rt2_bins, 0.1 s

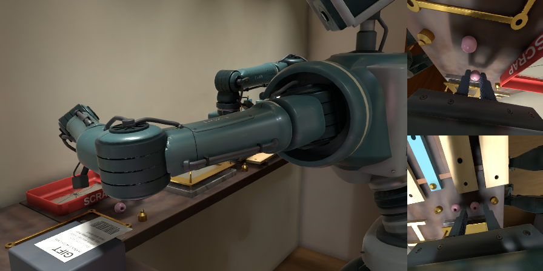R 386 -30 891, 0 0 -100, -100 -10 0, 36. L 426 287 884, -4 -59 -80, 100 -8 0, 21. Base. Camera -194 821 1191, 60 -76 -23, -79 -62 -2

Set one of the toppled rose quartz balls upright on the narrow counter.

0 128 128 128 128 128 128 171 128 128 127 128 128 128 210 128 128 128
